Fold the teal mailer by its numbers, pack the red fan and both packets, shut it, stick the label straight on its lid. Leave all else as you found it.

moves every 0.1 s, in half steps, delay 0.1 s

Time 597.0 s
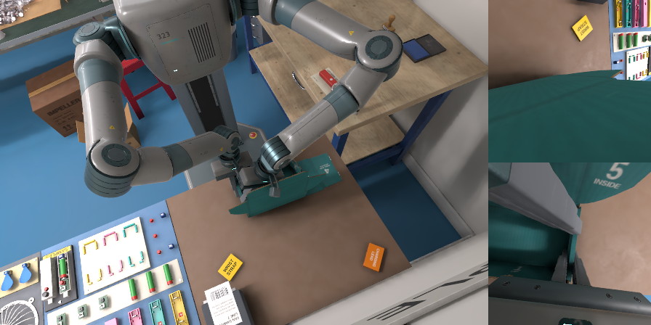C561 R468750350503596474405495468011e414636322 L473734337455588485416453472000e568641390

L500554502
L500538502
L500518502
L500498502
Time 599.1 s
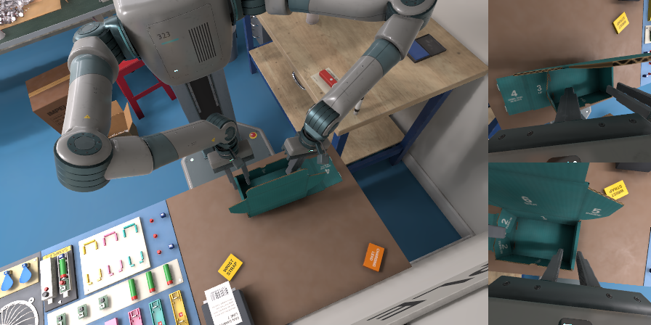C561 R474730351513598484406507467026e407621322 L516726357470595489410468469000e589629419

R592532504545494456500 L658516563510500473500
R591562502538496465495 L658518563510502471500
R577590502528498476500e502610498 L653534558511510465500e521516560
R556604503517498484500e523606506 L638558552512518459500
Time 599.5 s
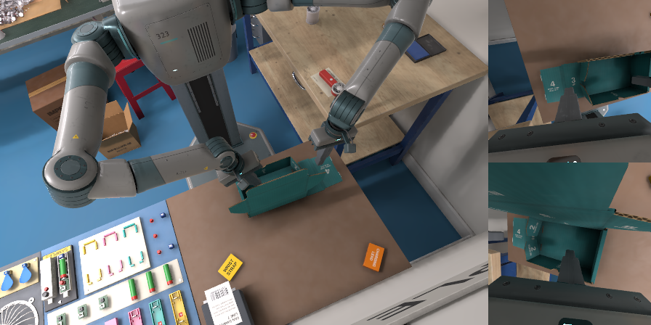C561 R489735351534594508411535469000e394633318 L541729367484599494407483469000e595628434

R532590503e521582507 L605594538510524459500e498548490
R514568502e515560506 L573616525509522465500e495568467
R502544502e509540505 L539594512506516477500e495562467
R499532504e506526503 L515556506
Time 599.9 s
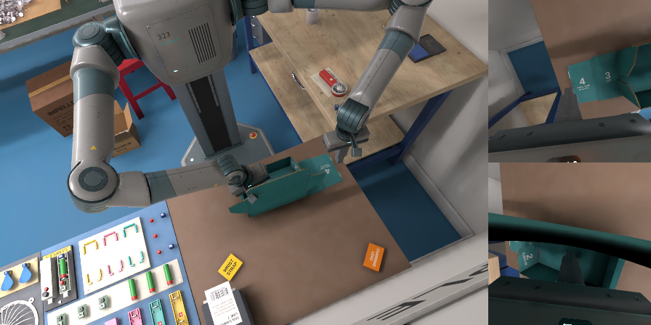C561 R495749351538591513413540471000e397646319 L558743373503600501402503479000e596634437

R497520504 L504520501
R497516504
hold
hold
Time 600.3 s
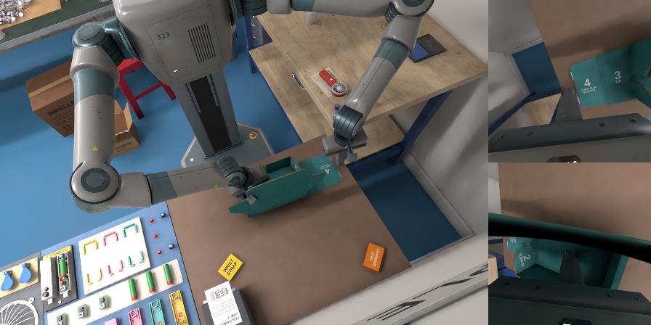C561 R495750351539591512414541470000e397649319 L559748373507600501402507482000e596639435

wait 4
L498498500
hold
hold
L501508496
L503518494
L501522496
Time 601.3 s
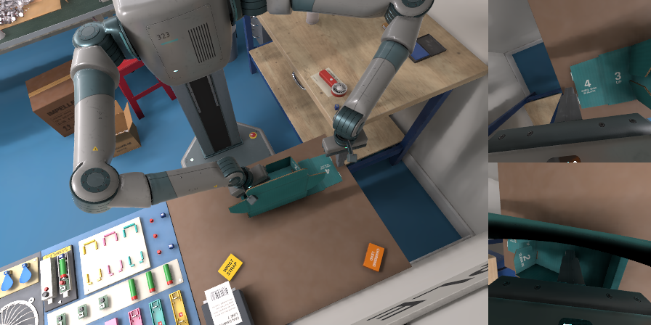C561 R495750351539591512414541470000e397649319 L559749373507600501402507482000e595639434

L498520498
L494512497
L490506497
L486502496
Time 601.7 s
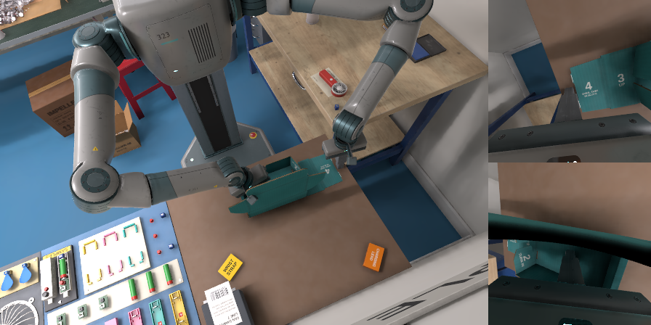C561 R495750351539591512414541470000e397649319 L560751372507600501402507481000e595641433

L484504496
L484504496
L488502496498500502500
L490500498488500500500
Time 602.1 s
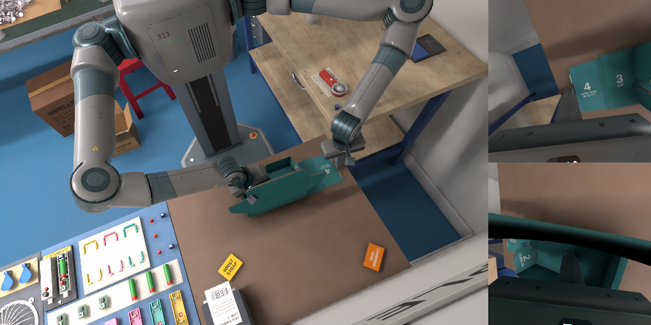C561 R495750351539591512414541470000e397649319 L559751372508600501402508481000e595641432

L492498499476500498500
L494496499464500495500
L494494499457498493500
L492494499455490491500
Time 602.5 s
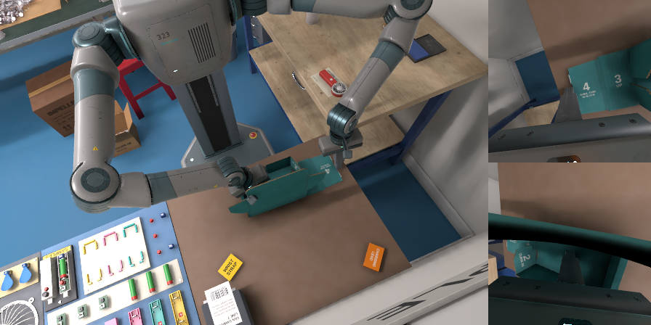C561 R495750351539591512414541470000e397649319 L558751372510599489402508480000e596642437

L490492500457478491500e510530552
L490492498462470494500e505528533
L492492499471466504500
L492494499478478525500
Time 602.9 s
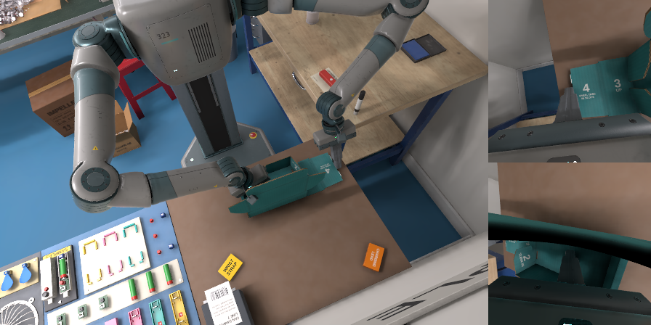C561 R495750351539591513414541470000e397649319 L558750372518593468406507467000e598647446

L488494498483492546500
L486492496491504557500
L482488497497510558500
L481482495504512555500
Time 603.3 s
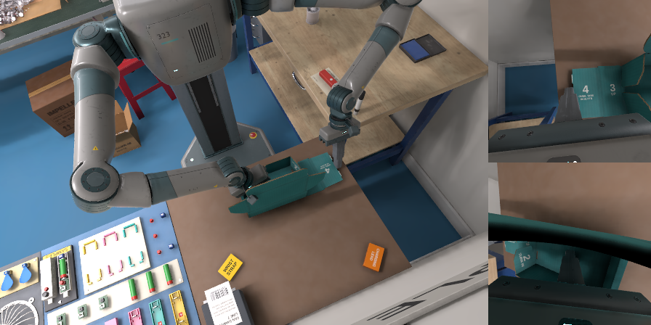C561 R495750351539591512414541470000e397649319 L557750372499592462409484462000e600647457

L475476490509514550500e501484508
L470472487513516547500e499500492
L464470484515518545500e498514484
L456470483512522550500e495542479
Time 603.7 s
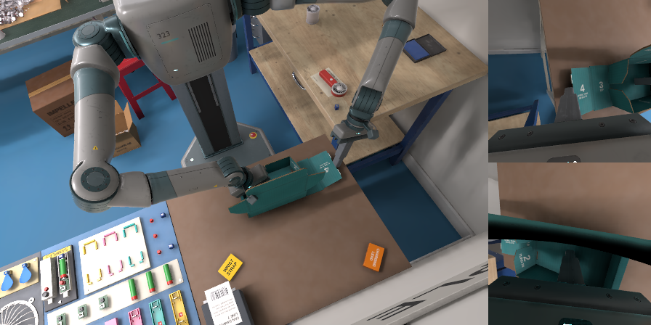C561 R494750351539591512414541470000e397648319 L555747372472591469413462467000e600644462

R501514504502500500500 L448470482509524558500e493562481
L444474481502520563500e490572484
L444474483492512564500
R499514504 L446476482488504553500
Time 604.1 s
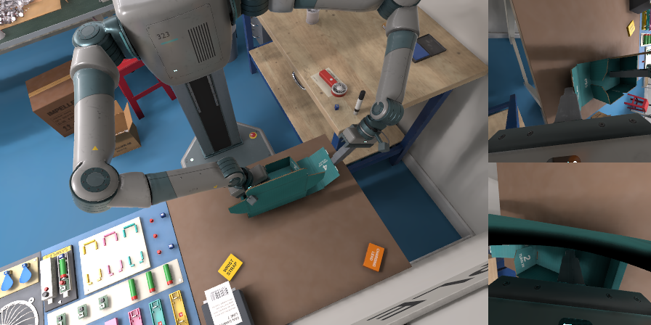C561 R494750351539591513414541471000e397648319 L548743369443579480425439474000e599651459

L448482482486500536500
L450486482490500523500
L452490483494500515516
L452492485496500514500
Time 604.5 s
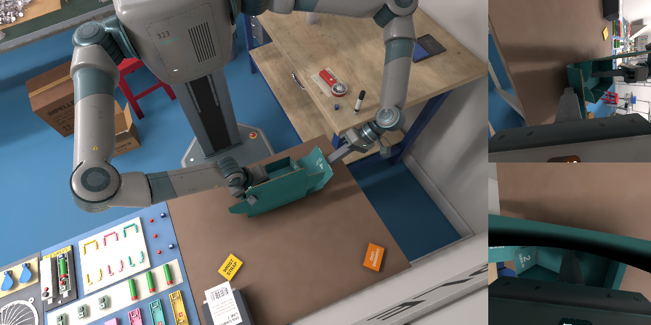C561 R494750351539591513413541471000e397648319 L541740367428565476439424479000e598658459

L450492484494500515524
L450490484494500513500
L448492484496500512510
L455494487
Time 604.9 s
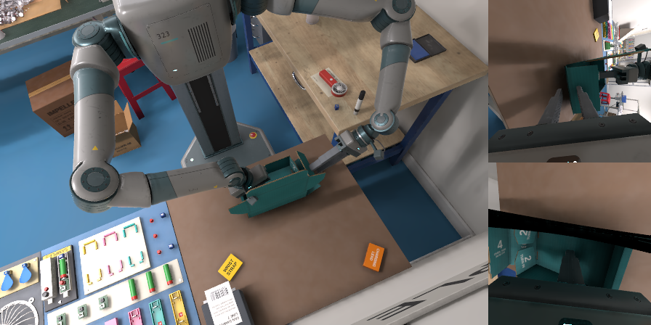C561 R494750351539591513414541471000e397648319 L534739364423558474445418482046e597662457

L469498491
hold
hold
hold
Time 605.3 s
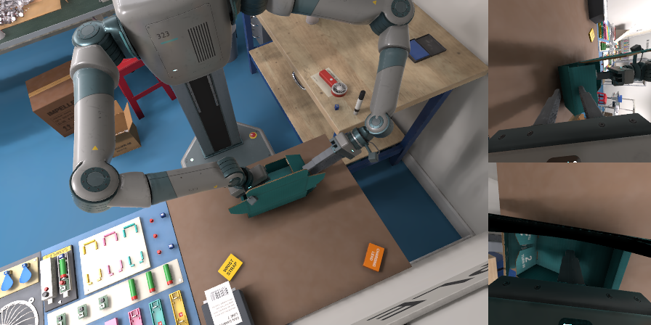C561 R494750351539591513414541471000e397648319 L529738363421555473448417482047e597663456

hold
L480496497501500496500e502490488
L463488492503498494500e503482482
L440476485504498486500
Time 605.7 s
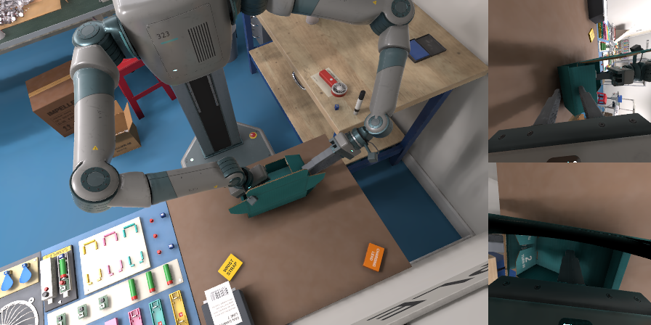C561 R494750351539591513413541471000e397648319 L528738362421556473447417482047e597663455

L428472481508500477505
L435480486510500461500
L453490493513500443500
L472500500515498431500
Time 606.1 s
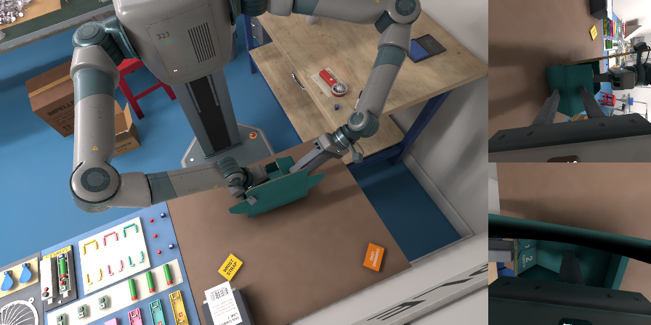C561 R494750351539591513414541471000e397648319 L518735360430567476437426478052e597657449

L481508505514498425503
L483516507510496425500
L484524512506494424500e456468376
L487532516501492429500e449500381
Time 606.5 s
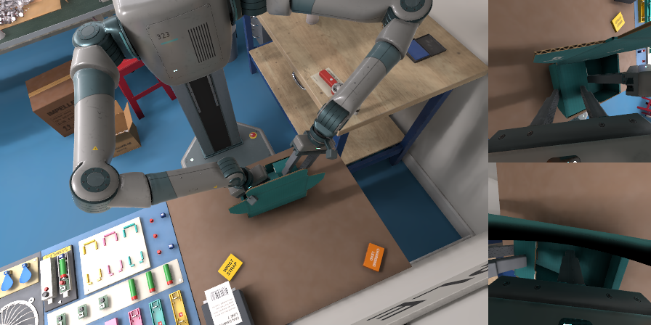C561 R494750351539591513414541471000e397648319 L515736361463591480413459474055e595643433

L489540519496490435500e443526384
L493546521497488439500
L499548520499488443492
L506538515498492463500
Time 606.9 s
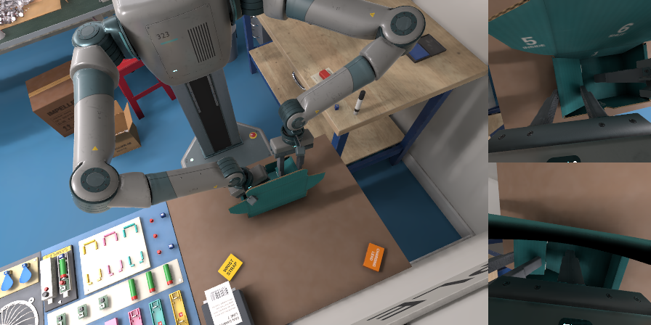C561 R494750351539591513414541471000e397648319 L514742364500598478405493469053e586644414

R500508502 L506530511496498489492
R503472494500500498500 L512524512498500500500
R508428485501500496500 L514516512503498496492
R533400485501498494500e497440495 L521506511503496490500
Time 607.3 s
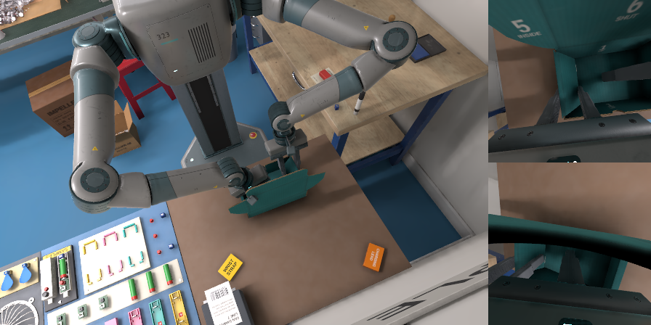C561 R495749351539591513414541471000e397648319 L516746365511597476406502467035e582648407

R557396497501498494500e530436501 L519498509503496490492
R591414514e571454511 L513494508
R619434526e604472522 L511496506501498496492
R625460527e609492527 L508496503
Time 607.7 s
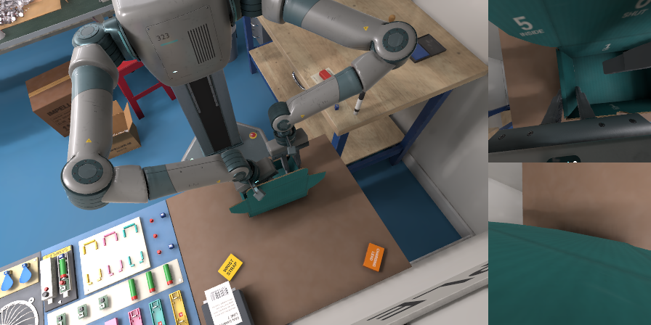C561 R504734350541590514415544470000e400639319 L518746366514596477406505466026e582648407

R614486524e605510530 L506498503501500496492
R578500516e571514523 L502496502
L500496502503500494492
hold
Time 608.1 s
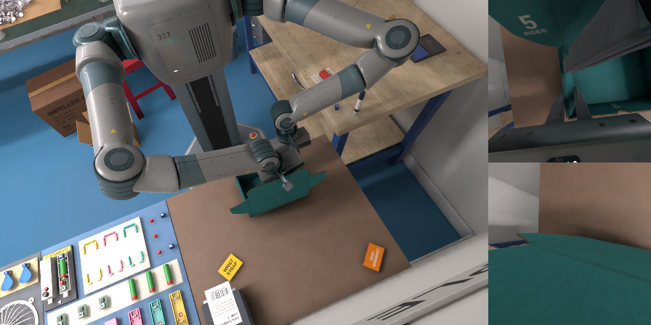C561 R522731353541590514415543470000e417638323 L519745366513596477406504466018e583648409

R500498500500500498500 L498500502503500494493
hold
L498500500503500496496
hold
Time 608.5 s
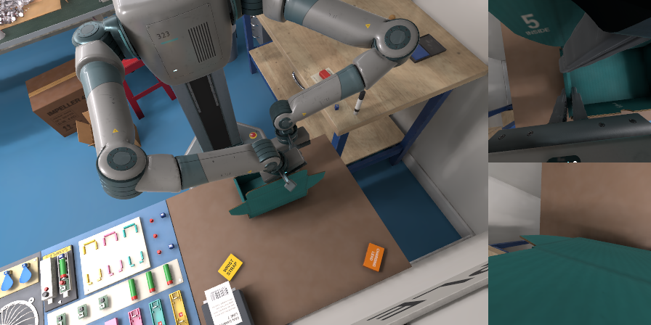C561 R523731353541590514415544470000e418639324 L519745366514596477406505466010e582647408

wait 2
L500502502503500496497
R494498501 L500502502503500496497
L500502502503500496497
L500500502503498496497
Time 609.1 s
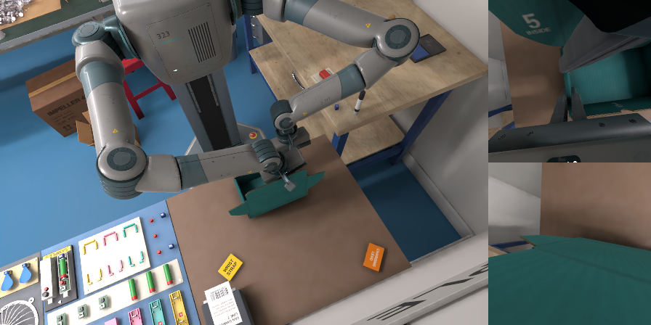C561 R523731353541590514415544470000e418639324 L519745366513596477406505466009e583647409

L500500502503498494497
L500500502503500494497
L500500502503500494497
hold
R496504499 L498502500
R496514499 L498506498503498496500
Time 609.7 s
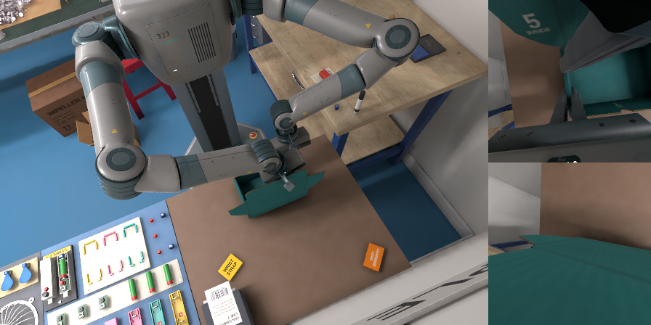C561 R522731353541590514415544470000e418639324 L519745366513596477406505466009e583647409

R494522497 L496508497
R496524497 L496510497503498494507
R496524499 L498510498
R496526499 L498508500
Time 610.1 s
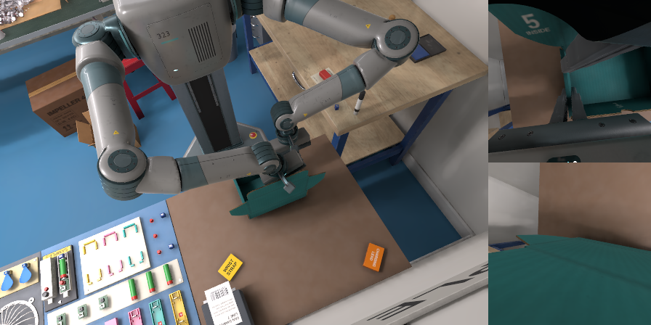C561 R522734353542590515415544470000e417640323 L519746366513597477406504465010e583648409

R496528499 L496508497501498496507
R496534499 L496510497
R496542499 L496510497
R498550500 L496512497
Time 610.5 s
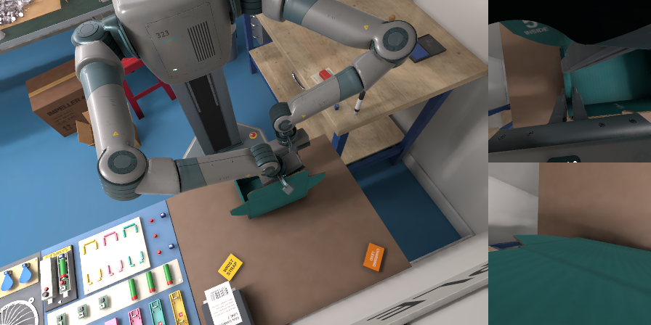C561 R522734353543589515416545471000e417642323 L519747366514596478407505465011e582649408

R496554499 L496514497
L496516497
R496554499 L496520499
L496520499502500498507
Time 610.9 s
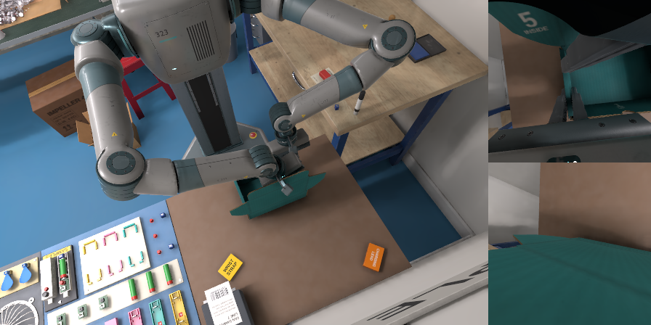C561 R522735353544588516417547471000e416644323 L519747366514596477407505465012e582649408

L496520499
hold
R496546499 L496512497
R496528499
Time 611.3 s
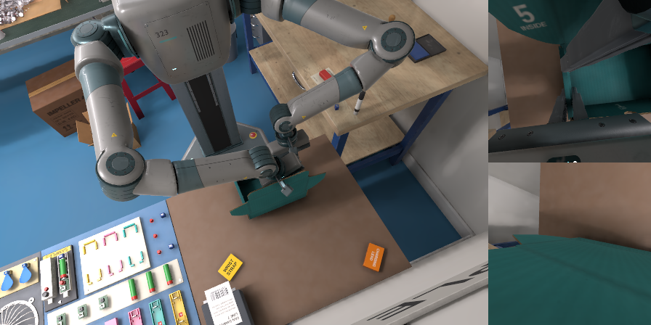C561 R522735353545588516417548471000e416644323 L519749366514596477406505465012e582650408

R496506499
R496484499495500507500
R496472499
R498472500
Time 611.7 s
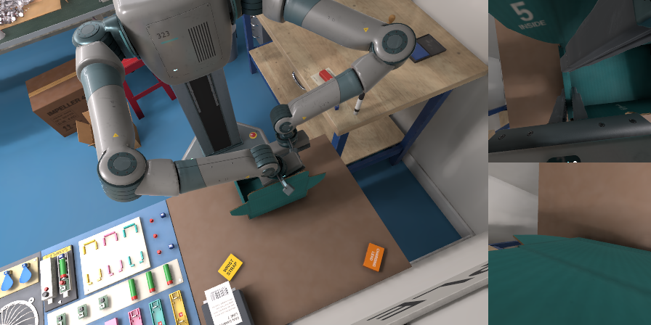C561 R522734353542589516416545471000e416643323 L519750366513597478406505465012e582651408

hold
hold
hold
hold
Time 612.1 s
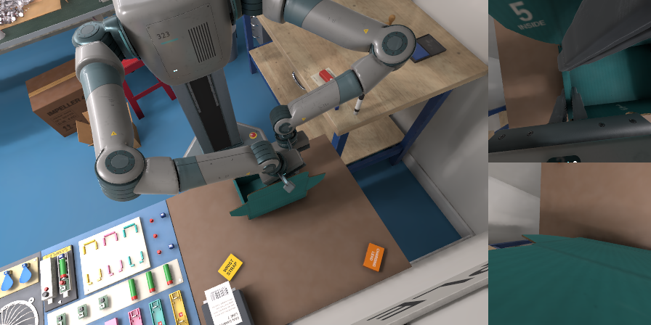C561 R522731353542590515415544470000e417640323 L518750366513597478406505465011e582651408

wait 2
R471476504499498504510 L496500501501498496523
R443456501497496508516 L494492501501496496500
R408450492494496515500 L494462501
R386462478493498521511 L494428501
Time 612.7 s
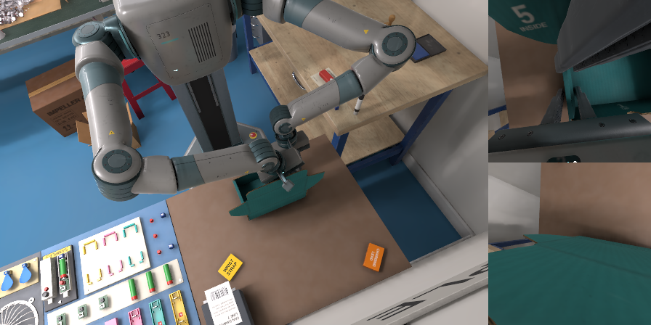C561 R519728353540591515415543469016e415638323 L518750366514597478407505464034e581651407

R371474472492500525500 L496396499
R367480468490500525511e433450490 L502388502502500500513
R365484467488500524500e431448491 L516398500509500509500e524424540
R364488465488500523511e430450495 L531414499515502521513e540430567
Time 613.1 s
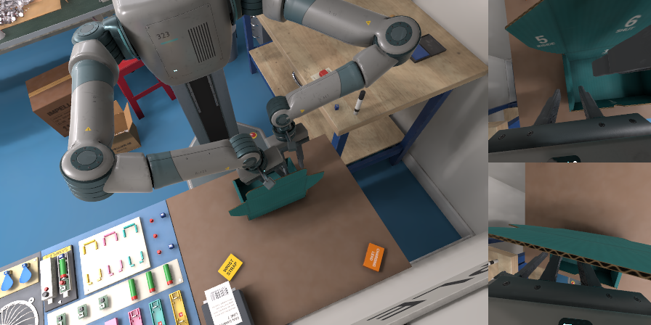C561 R500723349529595510411531467038e404629320 L518737366515596478407506464047e582643407

R364490465486500522500 L541426494520502529500
R364492463484500522511 L543434495521504532500
R364494463483500520500 L531452495514502524500
R370494464485500520500e433462504 L517472496508502515500
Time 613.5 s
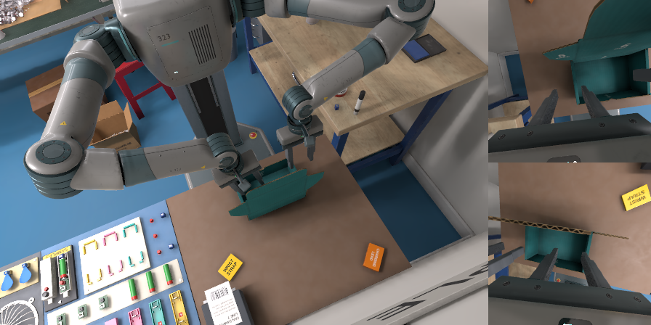C561 R479721343518598503408518465060e392621319 L524724365502599487406498465060e589633419

R405496475490502515500e451474503
R446496486
R478498497497500504500
hold
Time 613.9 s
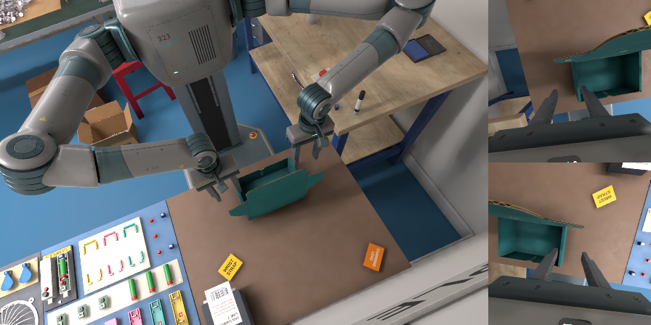C561 R463721338510599497407508465060e383616320 L526720364496599491406493466060e591631424

hold
hold
hold
hold
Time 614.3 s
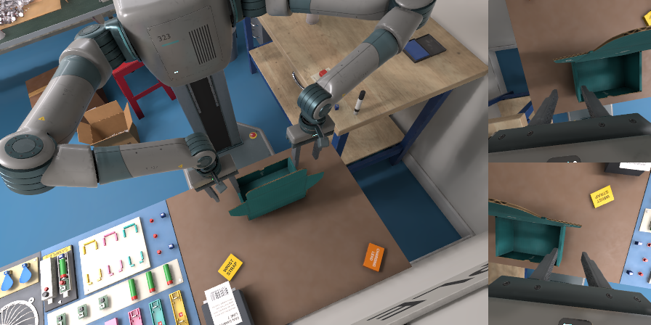C561 R462721338509600496407507464060e383616320 L526721365496599491406493465060e591631424

L495500503
hold
hold
L498498502
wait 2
B499496500
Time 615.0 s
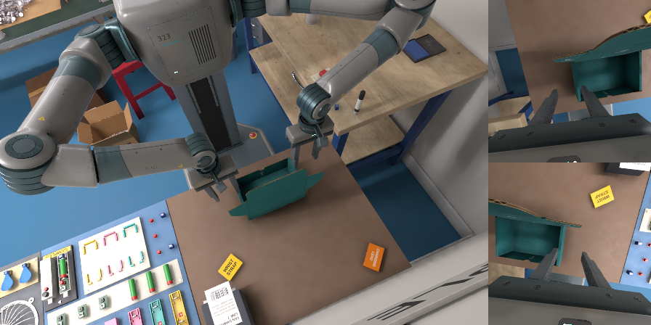C561 R462721338509600496407507465060e383616320 L526721365496599491406493466060e591631424

B494486500
B488471500
L490494502500500498500 B482458500
R488496502 L486492502 B479449500
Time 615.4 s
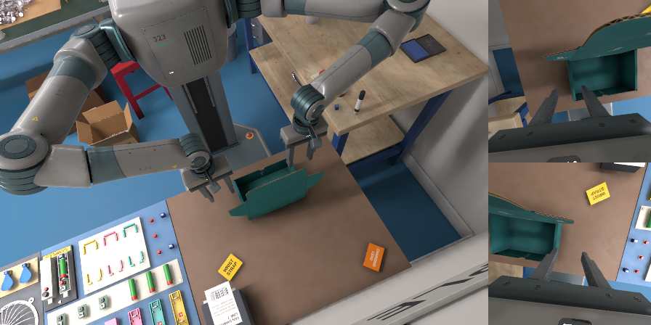C561 R455721339508600496407506464060e377616320 L519721365495599491407492465060e585631424

B478447500
B479450500
B483460500
B489473500
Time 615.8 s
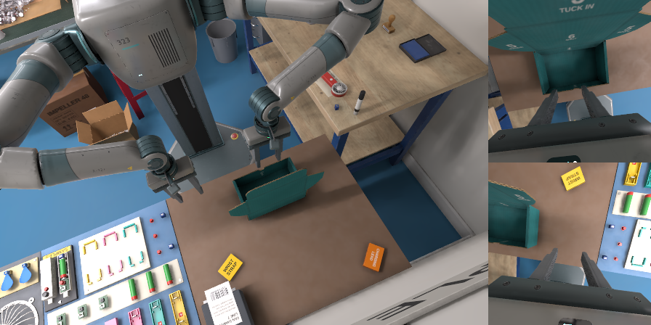C561 R430721339510599496407508465060e354616321 L493720366496600491406493465060e562631424

hold
hold
hold
hold
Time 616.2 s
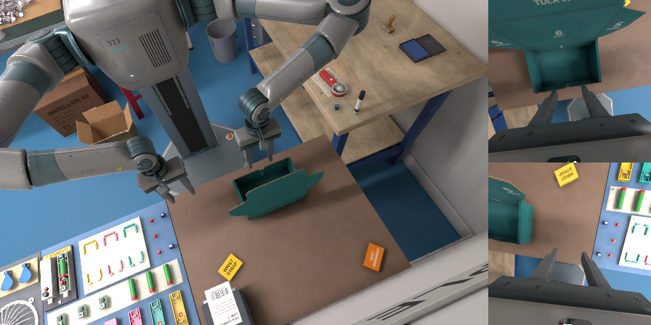C561 R426721339509599496407507465060e347616321 L490721365496600491406493465060e555631425

hold
hold
hold
hold
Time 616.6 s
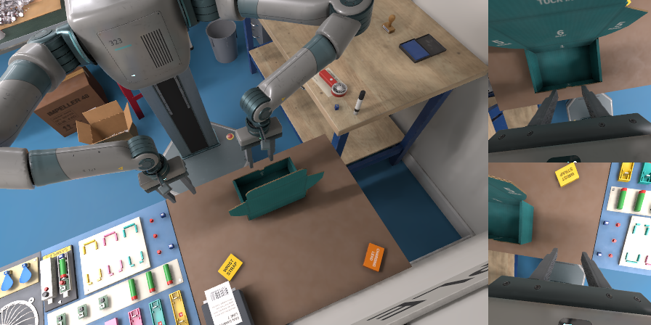C561 R426721339509599496407507465060e347616321 L489720366496600491406493466060e555631424

hold
hold
hold
hold
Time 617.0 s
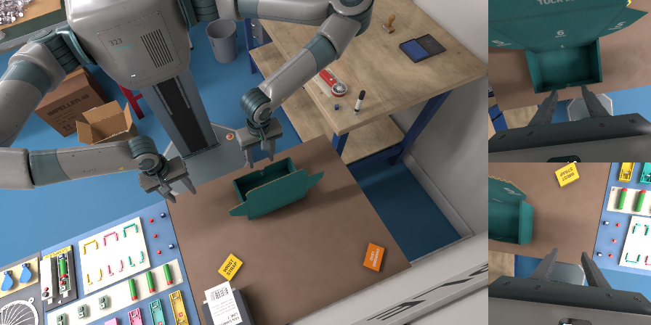C561 R426721339509600496407507465060e347616321 L490721366496600491406493465060e555631424

R551506496498492500506 L537486534500498498503
R603512489494484499512 L577476566499498496504
R635518478492476499500 L613468596499496494500
R625518467490472498508e604528508 L625466608499496494500e543496670
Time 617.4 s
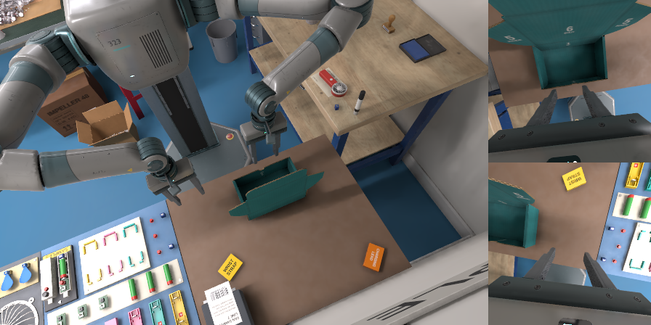C561 R435722338510599495409507460072e353617321 L496719371497600491407494465064e557631431

R561518430490470498500e538526502 L627464611501496494500e535500677
R500522395490466497511e479524493 L621462608501496492504e523506680
R474530365488462496500 L617462609501496492500e509518679
R491540351486458496505 L615464611501494492503e497526680
